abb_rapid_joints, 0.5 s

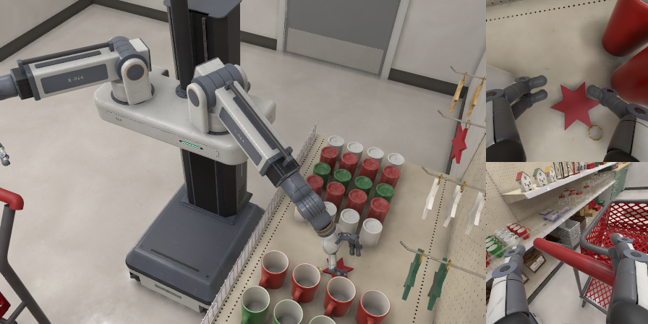R joints 33 94 16 72 -76 16, 591 -251 368, 72 63 -29, 63 -77 -13, 126, tips 0 -75 146, 12 74 147, -12 74 147. L joints 65 69 31 -26 -38 122, 224 698 49, -2 60 -80, 98 -13 -12, 56, tips 0 37 135, 12 -36 136, -12 -36 136. Torso joints 620. Camera 996 720 1198, -63 -31 -71, -44 90 0
T_ROB_R: MoveAbsJ [32.9,93.9,15.9,71.6,-76.3,16.4], vmax, fine, tool0;
T_ROB_R: g_MoveTo 126.1;
T_ROB_R: Set_thumb [0.0,-74.9,145.6];
T_ROB_R: Set_index [11.5,73.6,146.7];
T_ROB_R: Set_middle [-11.5,73.6,146.7];
T_ROB_L: MoveAbsJ [65.0,68.6,31.4,-26.1,-37.6,121.5], vmax, fine, tool0;
T_ROB_L: g_MoveTo 56.0;
T_ROB_L: Set_thumb [0.0,37.1,134.9];
T_ROB_L: Set_index [11.5,-35.8,136.1];
T_ROB_L: Set_middle [-11.5,-36.2,135.6];
Set_torso [619.6];

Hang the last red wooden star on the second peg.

T_ROB_L: MoveAbsJ [65.6,67.0,27.9,-27.7,-32.1,124.6], vmax, fine, tool0;
T_ROB_L: g_MoveTo 56.4;
T_ROB_L: Set_thumb [0.0,37.1,134.8];
T_ROB_L: Set_index [11.5,-35.8,136.2];
T_ROB_L: Set_middle [-11.5,-36.5,135.6];
